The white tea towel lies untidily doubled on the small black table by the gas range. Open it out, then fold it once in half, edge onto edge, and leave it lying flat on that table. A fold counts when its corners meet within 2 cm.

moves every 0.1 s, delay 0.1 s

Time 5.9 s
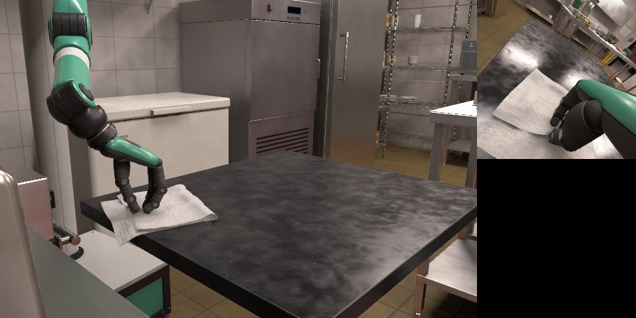C515 R445586474502600497591499542006t521545654i530573655m505569656

Rt501511497i500493498
hold
hold
hold
R500503502
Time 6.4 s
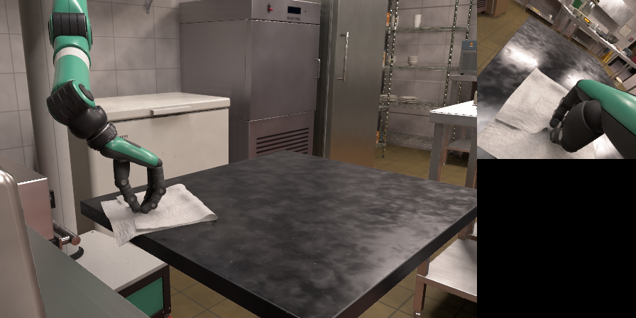C515 R445586474502600497591500542000t521550652i530570654m505565654

hold
R499504501
hold
hold
R501500502499500504500
R503498504498500508500
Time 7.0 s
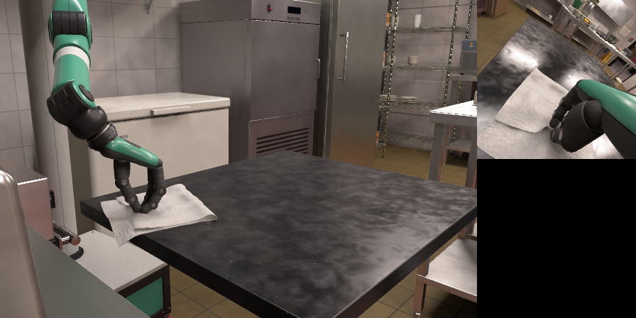C515 R445586474502600497591499542000t520550652i530569654m506564654

R505495505497500511500
R506493504496500513500
R506492504496500512500
R504493502497501508500
R502497501499500504500
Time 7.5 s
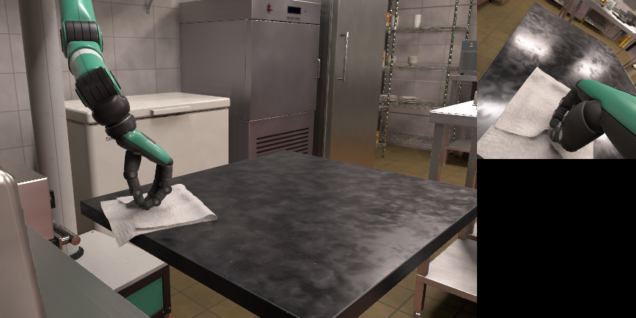C515 R446583476482598491589520541000t520551652i530569654m506565654

hold
hold
R500499500
hold
R501500502499499502500
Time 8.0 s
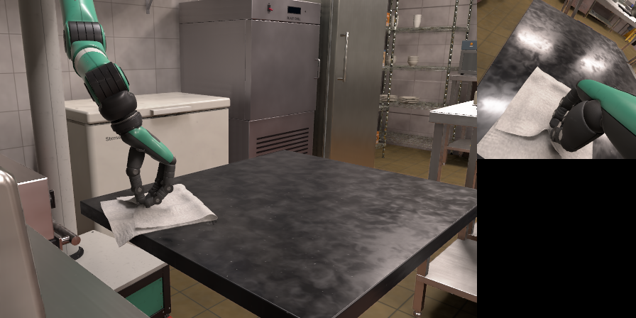C515 R447582476479597491588523541000t520551652i530569654m506565654

R503500504497498505500
R506499506495496508500
R507499508494495511500
R509499510493494513500
R509499510492493513500
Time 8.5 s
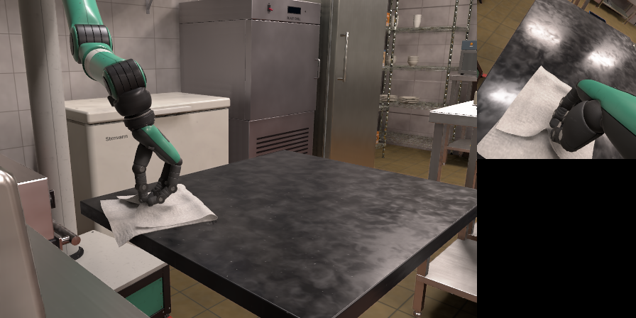C515 R449582479466592481581539544000t520551652i530569654m506564654

R511499512492493513500
R515499516492493513500
R524500524493493511500
R533501532494493509500
R535500536495494506500
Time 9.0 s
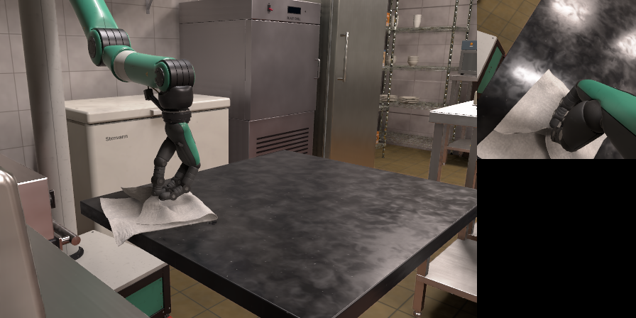C515 R458581488450579463563562547000t520551652i530569654m506564654

R535500537497494504500
R533500538498494502500
R532500539499495501500
R530500539501496500500
R530500538501496499500
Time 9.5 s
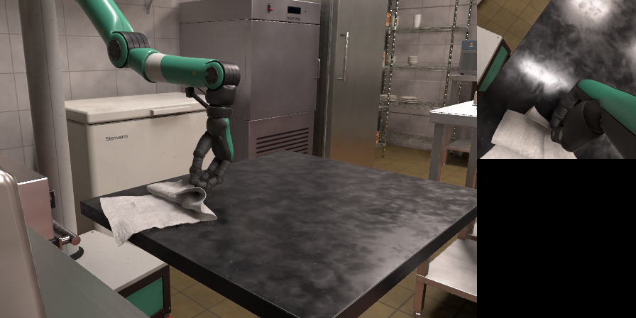C515 R475581506450573454554568549000t521551652i530569654m506564654

R530500538501495499500
R531500539501495499500
R531500538502497498500
R530500538503497497500
R530499537504497497500
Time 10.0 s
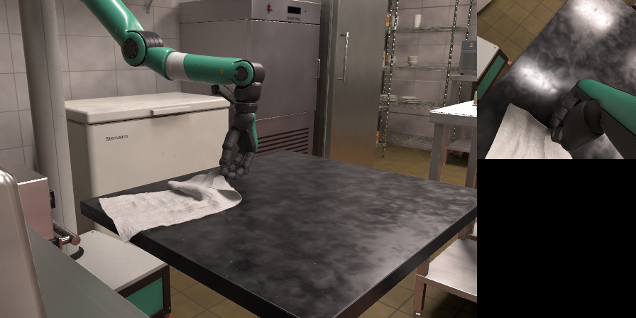C515 R493581527455575452551566555000t521551652i530569654m506564654

R530499537505498496500
R531499537505498495500
R530500537506499495500
R527503534507499494500
R525505530508499493500
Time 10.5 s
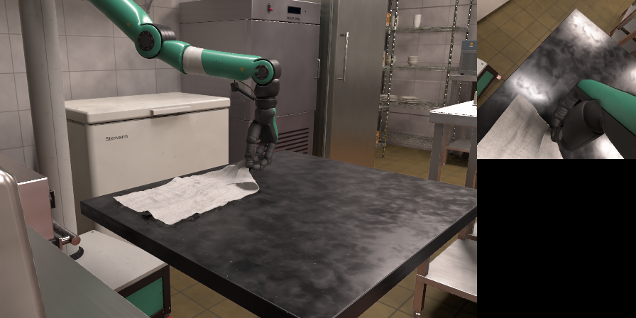C515 R511581548462582456553558562000t521551652i530569654m506564654

R519505523507500494500
R512503514505500496500
R506502506503500497500
R502500501
hold
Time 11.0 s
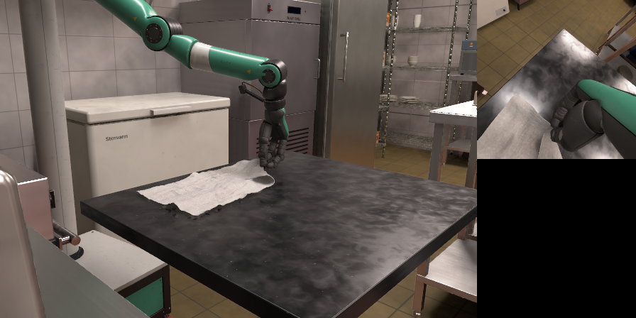C515 R520584560470589465557546568000t521551652i530569654m506564654

hold
hold
R500500500499497501500
R500499501497494501500
R501497503495490501500
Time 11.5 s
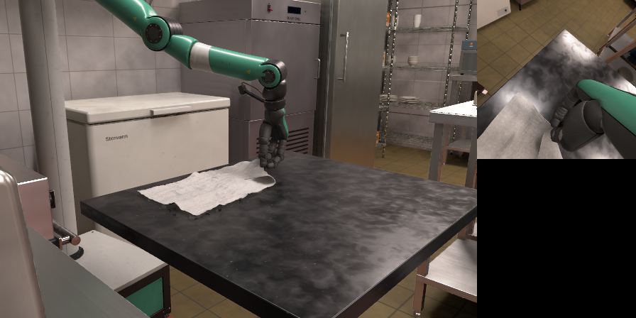C515 R520583559471588463555547569000t521551652i530569654m506564654

R500498503494486501500
R501497503493484501500
R500497503492483502500
R500498504492483502500
R501497503493483501500
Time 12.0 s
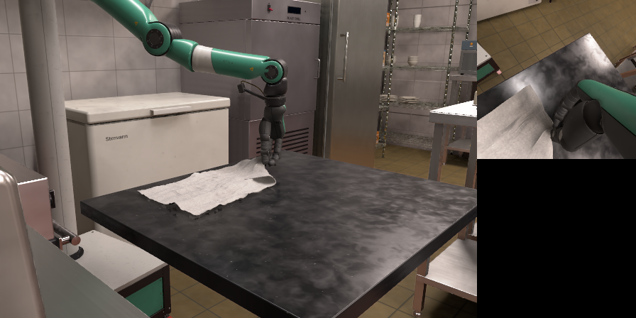C515 R521582560482582445533558575000t521551652i530569654m506564654

R500497503492483501500
R500497503492483502500
R500498503492483502500
R500498503492483502500
R499498503492484502500
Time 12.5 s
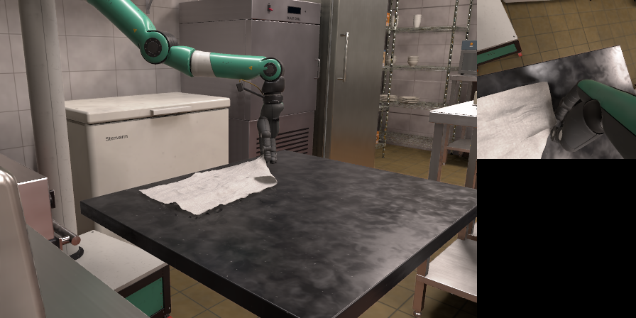C515 R522580561503571430503570571000t521551652i530569654m506564654

R500497502492484501500
R499498502493484501500
R500498501493486501500
R500498501495489501500
R500499501497493501500
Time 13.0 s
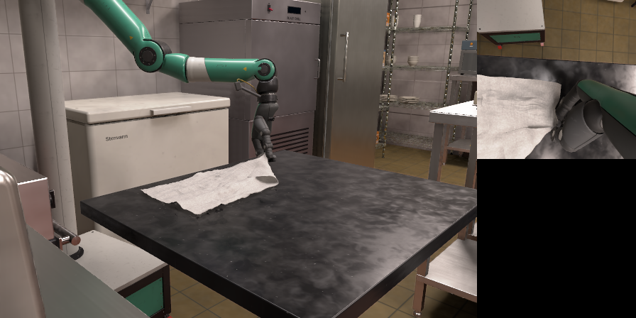C515 R523578562521563425485578561000t521551652i530569654m506564654

R500499500498497500500
R500499500499499500500
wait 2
Rt501504499
R500500500t501498500i500501500m500505500
Rt501487501i500510501m500515501
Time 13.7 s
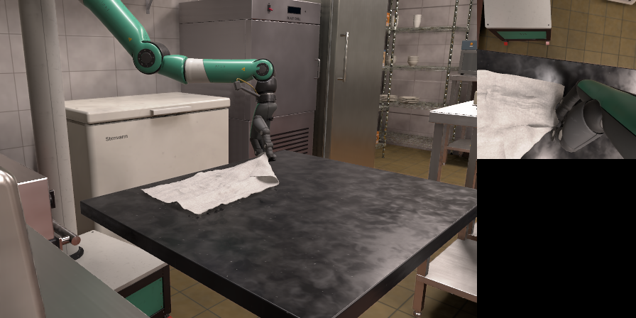C515 R523578562524561425481579558000t521551652i530569654m506565654

Rt500480501i500516501m500515500
Rt500482501i500515501m500516501
Rm500510500
hold
hold
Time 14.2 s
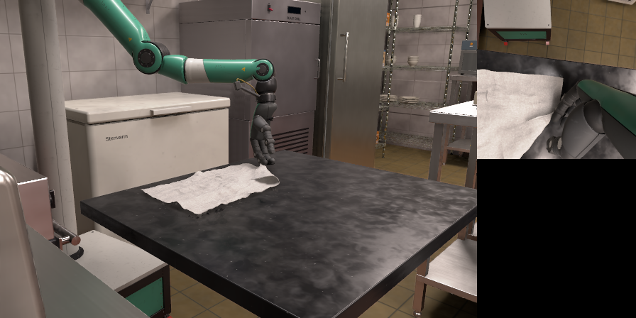C515 R523578562524561425481579558034t521531653i530586655m505584654

hold
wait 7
R500500498501502499500t500505500i500495500m500496500
R500499497503505498500
R499499495506509497500t500504500m500496500
R499499493508512497500t500503499i500498499m501500500
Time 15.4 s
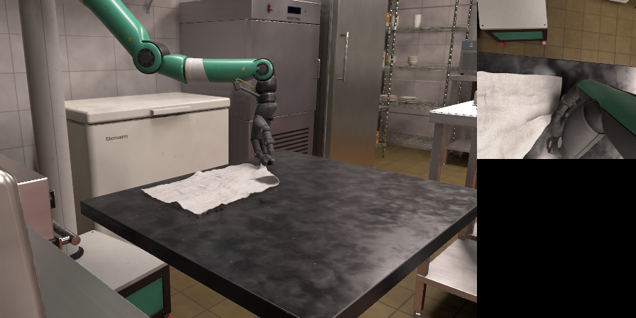C515 R522578561520564426488577563028t522534653i530582655m505583654

R499498491509514496500t500501500i500499500m500499500
R498498490509515495500t500501500i500497500
R498499490509515495500t500504499i500496499m500498499
R499499490509515496500t500499500i500501500m500499500
R498498491510515496500
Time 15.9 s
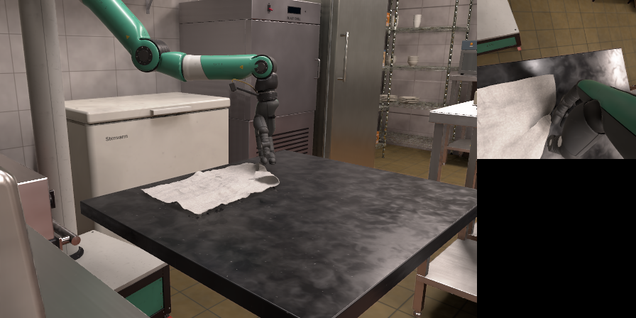C515 R521578557507574433512566574022t522537652i530578654m506581654

R498498490510514495500
R498499490509514495500
R498499490509515496500
R498498490509515496500
R498498490509515495500
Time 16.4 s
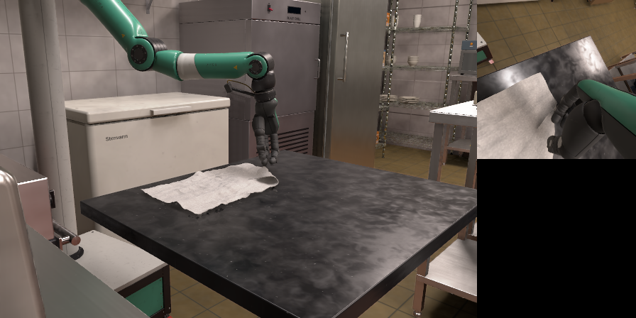C515 R520578552496585447539550577026t522535653i530581655m506581654

R497499490509515495500
R497499489509515495500
R498499490509514495500
R497499490509514495500
R497500489509515495500
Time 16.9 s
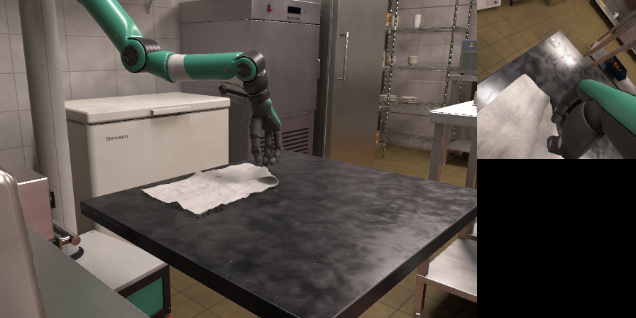C515 R518577546492594466567530568026t522535653i530581655m506581654

R497500490510515495500
R497499490510515496500
R496499489509515496500
R496500490509514495500
R496502489509514495500
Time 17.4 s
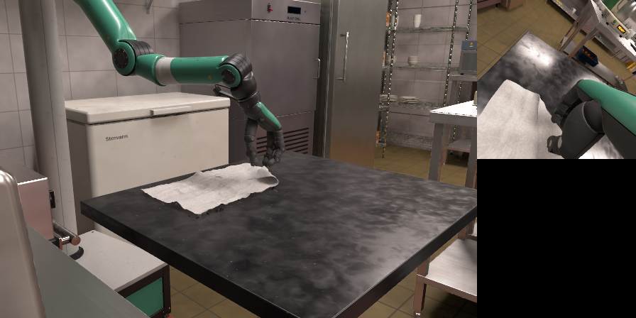C515 R516577542493599485585514551026t522535653i530581655m506581654

R496508488508514496500
R496514487507513496500
R496514489506509497500
R497511492504506498500
hold
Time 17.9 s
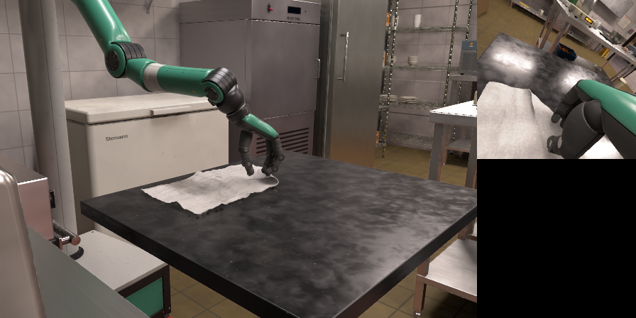C515 R514583536498600500595502533026t522535653i530581655m506581654

R499501499500501499500
R500500500
hold
R500500501
R499501503
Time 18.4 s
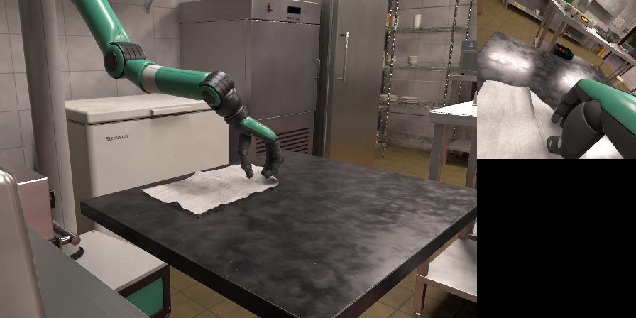C515 R514584536500600500595500531026t522535653i530581655m506581654

R499503505
R499504504
R500504501
R500504500
R500504500
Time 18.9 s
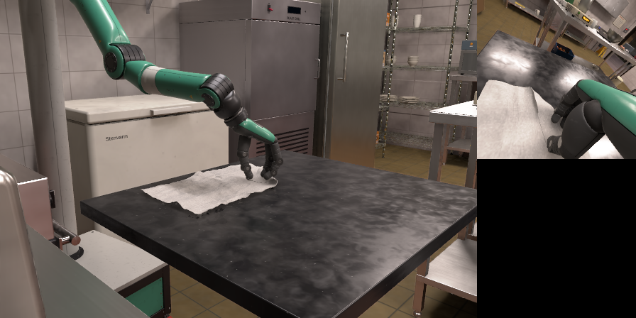C515 R514585537499600500595500531026t522535653i530581655m506581654

R500504500
R500504500
R499505500
hold
R499504500t499501501m500501501
Rt499502500i500498500m500498500
Rt499504500i500496500m500496500
R499504500t499505500i500495500m500495500
